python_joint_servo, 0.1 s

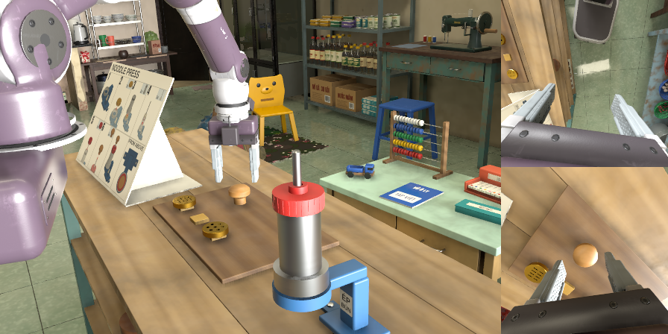R joints 38 61 15 65 0 39 164, 453 -496 913, 0 1 -100, -37 -93 -1, 66. L joints -38 22 -11 114 0 55 38, 348 -39 1193, 0 0 -100, 0 100 0, 94. Torso joints 824. Base. Camera -552 -321 1287, 92 -19 -33, -22 -97 -6
right.servo_j([0.664, 1.070, 0.261, 1.135, 0.005, 0.680, 2.856])
right.gripper.move(0.066)
left.servo_j([-0.669, 0.384, -0.195, 1.992, 0.000, 0.960, 0.669])
left.gripper.move(0.094)
torso.move(0.824)
base.move(0.000, 0.000, 0.000)

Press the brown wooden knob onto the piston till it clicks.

right.servo_j([0.667, 1.121, 0.259, 1.098, 0.005, 0.670, 2.853])
left.servo_j([-0.669, 0.385, -0.195, 1.990, 0.000, 0.960, 0.669])
